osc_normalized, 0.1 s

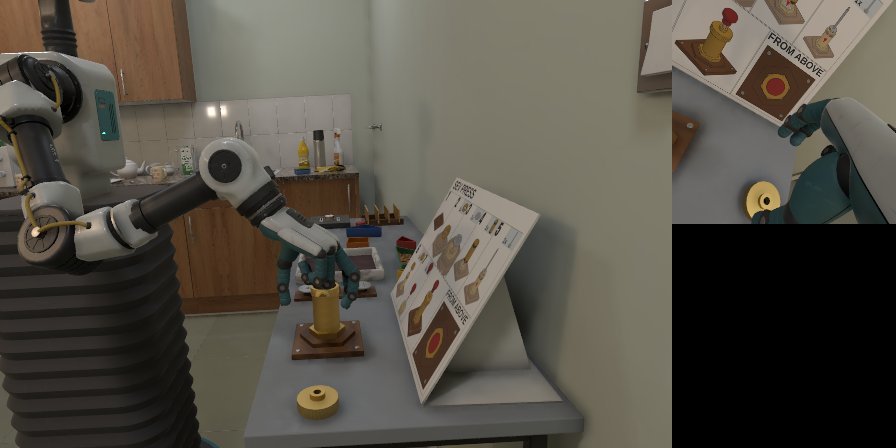R 538 -428 144, -1 1 -100, 99 -13 -1, 75, tips 15 2 125, 24 92 126, 6 91 126, -10 40 66, -21 40 59. Base. Camera 573 -1049 383, 0 98 -21, 100 -1 -5

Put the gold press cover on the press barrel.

[-0.005, -0.092, -0.108, -0.003, 0.000, 0.044, -0.55, 0.000, 0.000, 0.000, 0.000, 0.000, 0.000, 0.000, 0.000, 0.000, 0.000, 0.000, 0.000, 0.000, 0.000, 0.000, 0.000, 0.000, 0.000]
